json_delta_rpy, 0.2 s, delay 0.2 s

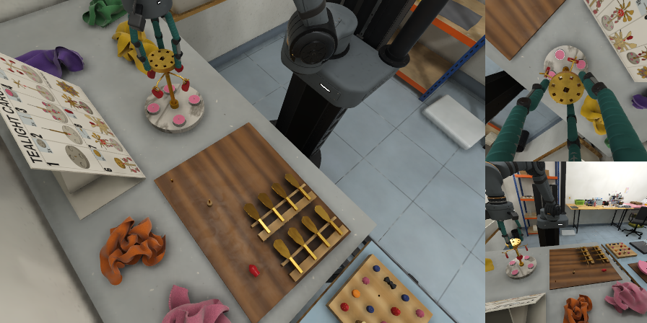R 477 -207 215, 0 1 -100, 100 -1 0, 73. Base. Camera 708 309 700, -35 -29 -89, -75 66 8

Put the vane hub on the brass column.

{"arm": {"position": {"x": -1.2, "y": -1.3, "z": 1.0}, "grip": 0.51}}
